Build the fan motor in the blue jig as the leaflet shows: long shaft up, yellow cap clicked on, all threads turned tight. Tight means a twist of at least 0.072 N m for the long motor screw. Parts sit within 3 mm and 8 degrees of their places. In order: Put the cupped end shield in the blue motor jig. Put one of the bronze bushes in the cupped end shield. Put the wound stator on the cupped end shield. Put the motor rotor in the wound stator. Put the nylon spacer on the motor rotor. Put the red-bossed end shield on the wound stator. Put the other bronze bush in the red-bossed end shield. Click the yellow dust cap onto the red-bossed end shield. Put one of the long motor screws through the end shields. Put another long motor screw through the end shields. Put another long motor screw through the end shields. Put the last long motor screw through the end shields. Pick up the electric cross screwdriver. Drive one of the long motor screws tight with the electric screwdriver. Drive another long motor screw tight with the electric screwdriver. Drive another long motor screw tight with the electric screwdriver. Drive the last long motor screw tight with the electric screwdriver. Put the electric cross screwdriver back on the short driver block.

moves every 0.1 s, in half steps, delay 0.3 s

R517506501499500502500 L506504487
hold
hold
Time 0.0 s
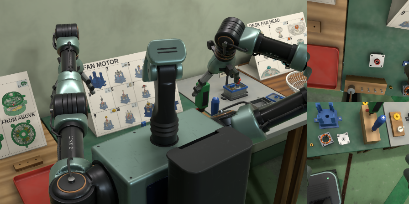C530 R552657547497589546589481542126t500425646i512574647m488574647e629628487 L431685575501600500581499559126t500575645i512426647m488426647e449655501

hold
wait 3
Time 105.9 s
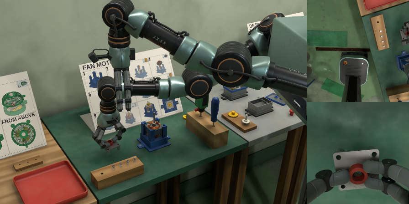C530 R462732569500600500419500442015t500482629i512514631m488515631e541672581 L479646509499600501480499598126t500575645i512426647m488426647e553614491

R506494500 L508496496
R506486500e496484499 L508488496e501486498
R503474500e496468499 L508476496e501472498
R503458500e493454499 L507462498e501456498
R506448500e496450499 L507452498e504438498
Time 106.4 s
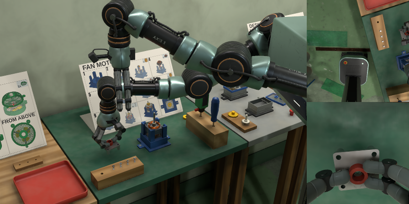C530 R462732569500600500419500442015t500482629i512514631m488515631e542671581 L479645509500600501480499598126t500575645i512426647m488426647e553613491

R506438500e496446499 L508440496e507418498
R506446500e496446499 L510446498e504432498
R504450498t500508497i500491495m500491495e493446499 L510452498e501446498
R503452500e493446499 L507456498e500456500
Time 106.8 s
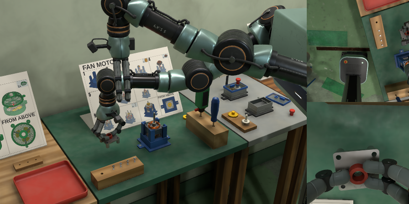C530 R462722569500600500419500442015t500482629i512514631m488515631e542663581 L478635509500600500480499598126t500575645i512426647m488426647e553601491

R503450500e494446498 L507454498e501452498
R503452500e496446499 L508456496e498456499
R504452498e496448499 L510454498e498456499
R506454500e496448499 L510456498e498458499
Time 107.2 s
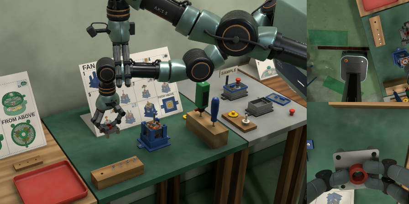C530 R462711569500600500419500442015t500482629i512514631m488515631e541653581 L478624509500600501480499598126t500575645i512426647m488426647e553591491

R504450498e496446499 L510452498e501450498
R504452498e494448498 L508456496e501454498
R504460498e494448498 L508464496e496474499
R506474500e494456498 L508478496e493494499
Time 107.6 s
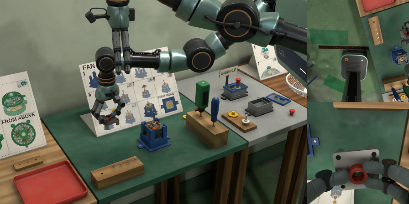C530 R462703569500600500419500442015t500482629i512514631m488515631e541644581 L478616509500600501480499598126t500575645i512426647m488426647e553582491

hold
hold
hold
R503494500
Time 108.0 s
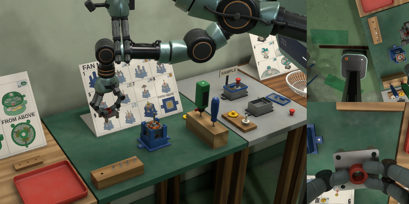C530 R462697569500600500419500442015t500482629i512514631m488515631e541637581 L478611509499600501480499598126t500575645i512426647m488426647e552579491

hold
R509496502
R517496511
R529498525
R543500542499502502500
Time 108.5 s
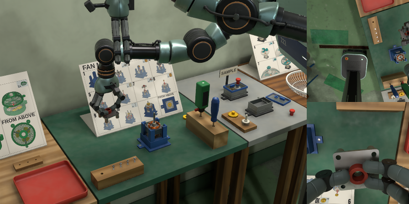C530 R462697569500600500419500442015t500482629i512514631m488515631e542637581 L478611509499600501480499598126t500575645i512426647m488426647e552579491

R560502553
R570502562500502503500
R575502566499502504500
R578502569499504507500
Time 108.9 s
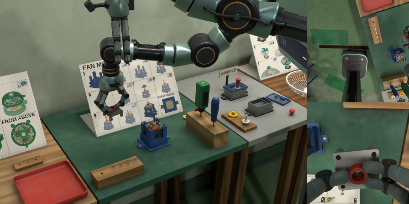C530 R470698577499600499418499443015t500482629i512514631m488515631e550648588 L478611509500600501480499598126t500575645i512426647m488426647e552579491

R578500566499506507500
R577500557498506509500
R572500548496506507500
R558508536497508500500
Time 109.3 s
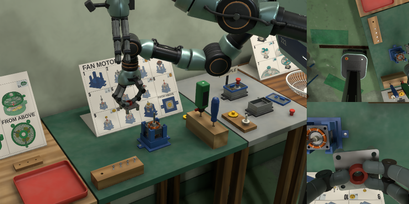C530 R484699589495600499417495444015t500482629i512514631m488515631e566660602 L479611509500600501480499598126t500575645i512426647m488426647e553579491

R543516526498508493500
R524522512t500507497i500491494m500490494
R510520503498502496500
R503512500500500497500
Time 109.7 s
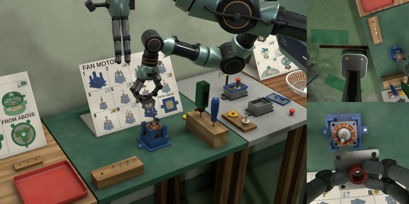C530 R497700599492600498414492449015t500482629i512514631m488515631e578663616 L479610509499600501480499598126t500575645i512426647m488426647e553579491

R503500500
hold
hold
R510496488
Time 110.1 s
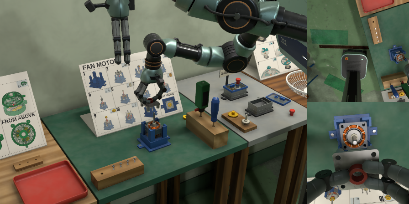C530 R499704600495600497414494450015t500482629i512514630m488515631e579663616 L478611509499600501480499598126t500575645i512426647m488426647e553579491

R516496475503502500500
R523498464
R523498464503502500500
R516506475
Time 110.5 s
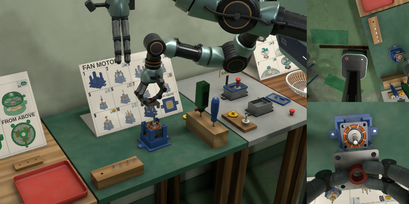C530 R500704598495600498413494450015t500482629i512514630m488514631e580664614 L479611509499600500480499598126t500575645i512426647m488426647e553579491

R510514488
R507524495
R503526500502500501500
R501520498
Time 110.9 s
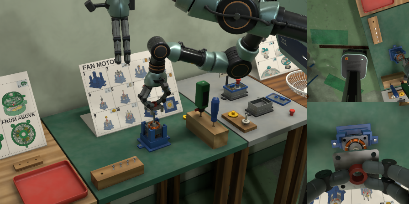C530 R503705593495600499413495451015t500482629i512514630m488514631e583666609 L479611509499600501480499598126t500575645i512426647m488426647e553579491

R503514497
hold
L508498496
hold
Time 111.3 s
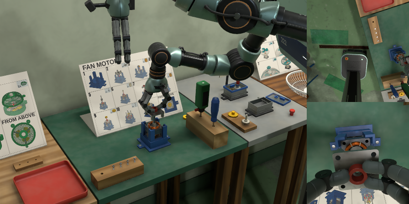C530 R503711593494600500413495451015t500482629i512514630m488514631e584667608 L478611509499600500480499598126t500575645i512426647m488426647e553579491

hold
hold
hold
R501512498
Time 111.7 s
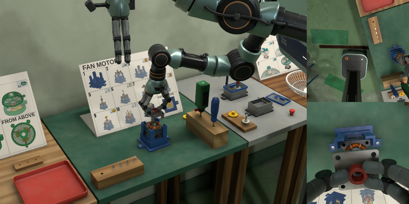C530 R503711593494600500413495451015t500482629i512514630m488514631e584667608 L479611509499600501480499598126t500575645i512426647m488426647e553579491

R501526498
R504536498
R504536498
R504532498
R503522500
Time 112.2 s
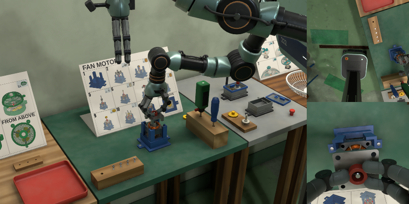C530 R503717593495600500413495451015t500482629i512514630m488514631e585667607 L479611509499600501480499598126t500575645i512426647m488426647e553579491

R501510498
R504502498
hold
hold
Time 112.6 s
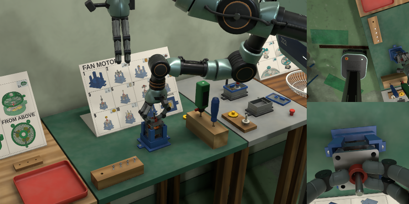C530 R503722593495600500413495451015t500482629i512514630m488514631e585668606 L479611509499600501480499598126t500575645i512426647m488426647e553579491

Rt500506499i500493496m500493496
Rt500502500i500498499m500497499
Rt500499500i500501500m500501500
Rt500498500i500502500m500502500
Rt500496500i500504500m500504500
Rt500495501i500504500m500504500
R501496498t500494500i500510500m500510499
Ri500508500m500507499
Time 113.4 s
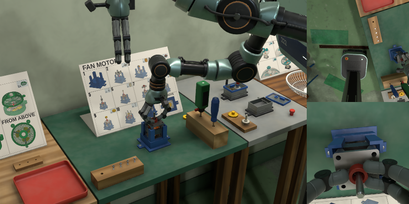C530 R504722593494600500413495451019t500480630i512515631m488516631e586668606 L479611509499600501480499598126t500575645i512426647m488426647e552579491

hold
hold
hold
hold
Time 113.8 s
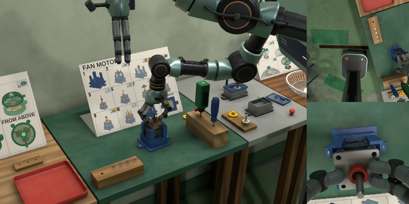C530 R504722593494600500413495451033t500474630i512524631m488524630e586668606 L479611509499600501480499598126t500575645i512426647m488426647e553579491

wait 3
R501496498
R501492498
R503490500
R504486498
R504476498
R501464498
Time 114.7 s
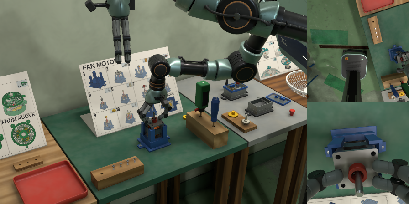C530 R503720593494600500413495451035t500473630i512525631m488525630e585668606 L479611509499600501480499598126t500575645i512426647m488426647e553579491

R501448498
R504438501
R505438512500496500500
R509444526500492500500
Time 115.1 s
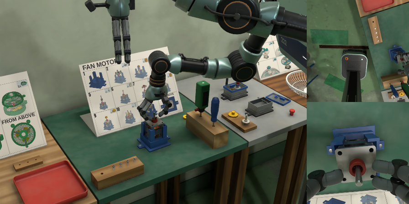C530 R503715593494600500413495451035t500473630i512525631m488525630e585667607 L479611509499600501480499598126t500575645i512426647m488426647e553579491

R518468550500488500500
R527496570501482498500
R535520585500476497500
R542534590498472499500
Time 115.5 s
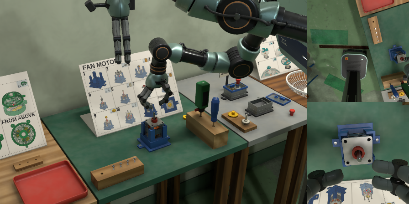C530 R504703596494600499415494448035t500473630i512525631m488525630e584665616 L479611509499600501480499598126t500575645i512426647m488426647e553579491

R547542590498472499500
R551544588500470500500
R552544584498470499500
R554544582498470499500
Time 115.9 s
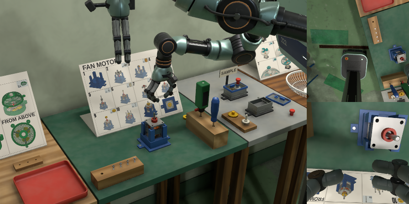C530 R512709614495600498425495434035t500473630i512525631m488525630e593656637 L479611509499600501480499598126t500575645i512426647m488426647e552579491

R554544585498468499500
R554542585498466499500
R554538585497464500500
R554536585497462500500
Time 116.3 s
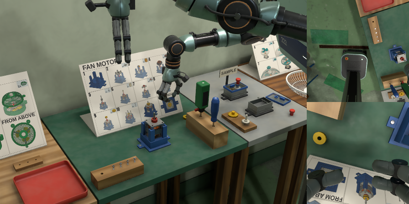C530 R523719632497600497442495419035t500473630i512525631m488525630e602642653 L479611509499600501480499598126t500575645i512426647m488426647e552579491

R550530584498462499500
R543524579500462500500
R538518576499462502500
R532512574499462502500
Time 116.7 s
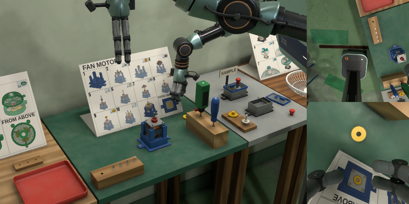C530 R533727650499600494465494407035t500473630i512525631m488525630e605631661 L479611509499600501480499598126t500575645i512426647m488426647e552579491

R520506572500462503500
R511500570500462503500
R500492568500462503500
R488484566500462506500
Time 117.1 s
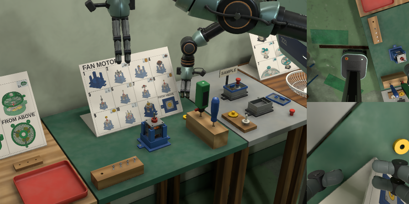C530 R540731666500600493491493401035t500473630i512525631m488525630e605626663 L479611509499600501480499598126t500575645i512426647m488426647e552579491

R470476566502462507500
R456472565505462507500
R446470554506468508500
R445470543505474507500
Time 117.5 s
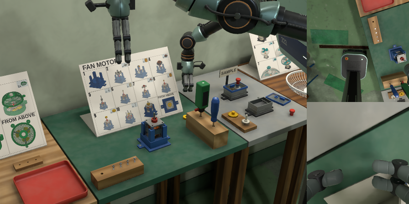C530 R539730681498600492519493402035t500473630i512525631m488525630e601627663 L479611509499600501480499598126t500575645i512426647m488426647e552579491

R454476529503482505500
R470484517505488504500
R486490507
hold
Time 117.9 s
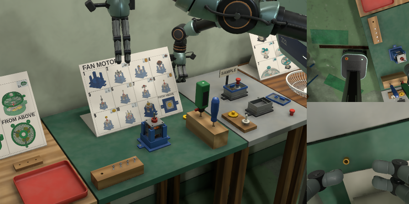C530 R526724693495600494541497409035t500473630i512525631m488525630e592632658 L479611509499600500480499598126t500575645i512426647m488426647e552579491

hold
hold
R503498500
R501508498e495514496 L505510497e502504501
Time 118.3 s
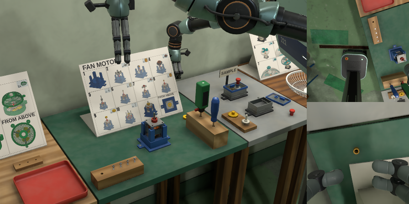C530 R524723694494600496543498410035t500473630i512525631m488525630e590632658 L479610509499600501480499598126t500575645i512426647m488426647e552579491

R503524497e497530497 L505526497e502520501
R504540495e495544496 L508542496e500542500
R503546497e492552494 L508548496e499556502
R501548498e491552492 L507552498e499556502
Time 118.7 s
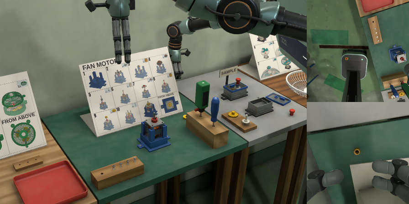C530 R524726694494600496543499410035t500473630i512525631m488525630e590635657 L479613509499600501480499598126t500575645i512426647m488426647e552581491

R503542497e495548496 L507544498e502542501
R504526498e502536504 L505528497e503516500
Re502518504 Le504500498
hold
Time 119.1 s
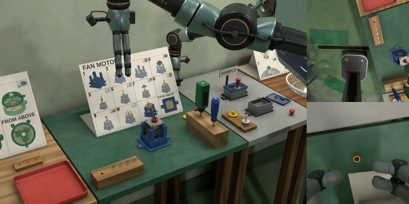C530 R524735694494600496543499410035t500473630i512525631m488525630e589645657 L479623509500600501480499598126t500575645i512426647m488426647e552593491

L508498496
hold
hold
R503508500t500506500i500495500m500495500
